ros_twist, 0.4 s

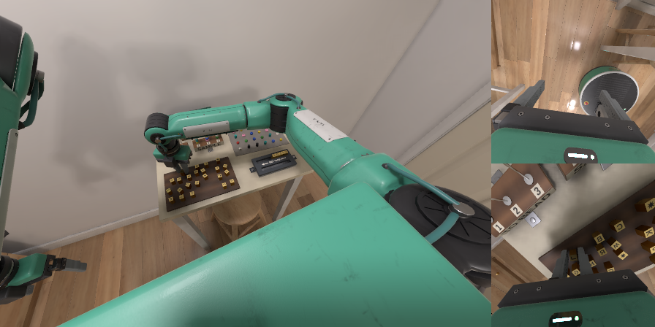R 554 44 34, 0 -1 -100, -48 -88 1, 20. L 344 421 33, 0 0 -100, 0 -100 0, 110. Base. Head -24 53. Camera 123 -30 561, 54 -25 -80, -41 -91 0

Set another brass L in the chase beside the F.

right_twist: {linear: {x: -0.001, y: 0.000, z: -0.001}, angular: {x: 0.00, y: 0.00, z: 0.00}}
right_gripper: {position: 0.002}
left_twist: {linear: {x: 0.000, y: 0.000, z: 0.000}, angular: {x: 0.00, y: 0.00, z: 0.00}}
left_gripper: {position: 0.110}
cmd_vel: {linear: {x: 0.000, y: 0.000}, angular: {z: 0.000}}
head: {pan: 0.00, tilt: 0.00}
